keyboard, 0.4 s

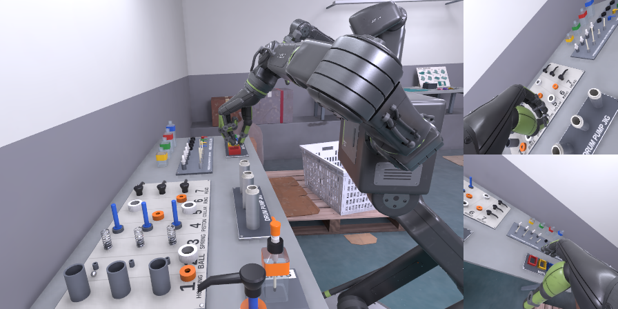R 165 78 1155, 0 100 0, -99 0 15, 96, tips 15 -12 123, 21 106 124, 4 106 125, -13 107 122, -28 104 102. L 5 190 698, 0 100 -1, 94 0 -33, 4, tips 15 -36 124, 24 -57 126, 7 -54 125, -10 -41 61, -21 -40 56. Base. Camera 413, -1 31 95, 100 4 0

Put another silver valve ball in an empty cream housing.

L> d26 f73 w29 e3 x4
